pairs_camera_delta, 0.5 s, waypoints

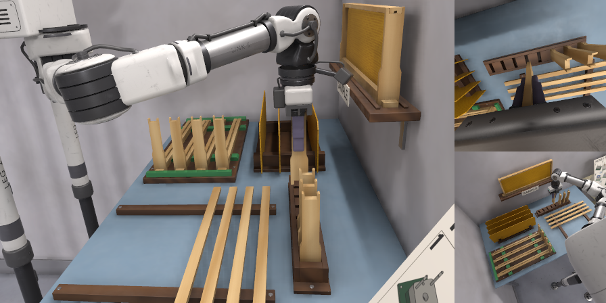R 141 -16 758, 8 93 36, -12 37 -92, 9. Base. Camera 458, -7 -93 -36

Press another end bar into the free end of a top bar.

position x=-35 y=-138 z=+145 rotation rx=+0.3 ry=-0.1 rz=+0.3 grip=-9 | base forward=+0 left=+0 turn_left=+0.0
